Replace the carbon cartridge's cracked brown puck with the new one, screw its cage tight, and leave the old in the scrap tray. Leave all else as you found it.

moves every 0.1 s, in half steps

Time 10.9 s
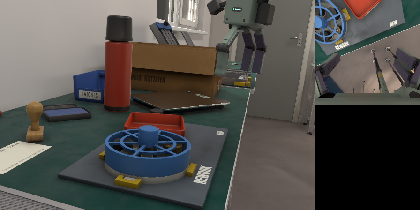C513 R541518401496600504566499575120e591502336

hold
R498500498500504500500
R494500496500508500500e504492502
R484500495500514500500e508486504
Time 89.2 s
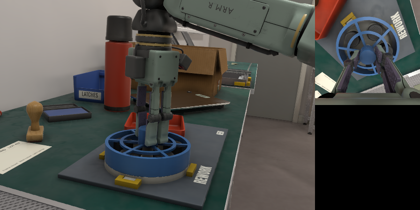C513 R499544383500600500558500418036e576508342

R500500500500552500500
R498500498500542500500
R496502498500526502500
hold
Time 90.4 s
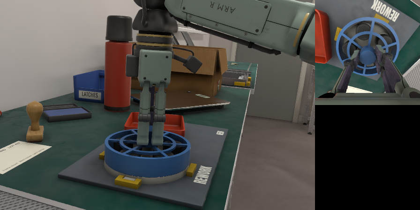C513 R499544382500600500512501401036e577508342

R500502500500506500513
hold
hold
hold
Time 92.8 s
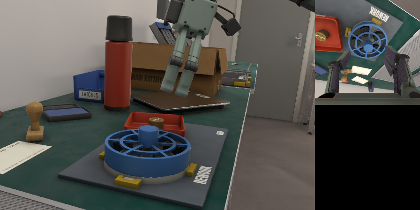C513 R508522385475597494509496401080e588501338

done
